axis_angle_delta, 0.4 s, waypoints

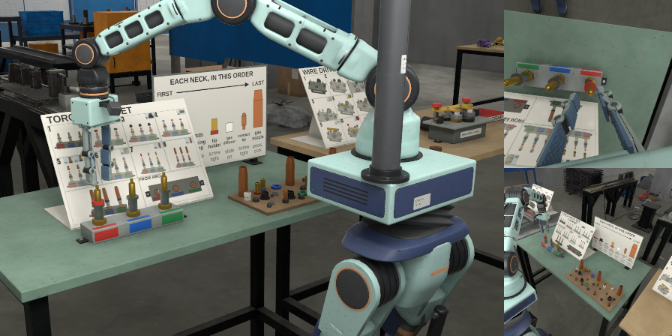R 527 425 158, 1 1 -100, -36 93 0, 38. Base. Camera -822 1045 586, 75 -60 -28, -62 -78 0

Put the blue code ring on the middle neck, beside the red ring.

position: 0.2 -15.3 2.4; rotation: 0.00 -0.30 0.95 7.4
base: 0.0 0.0 0.0
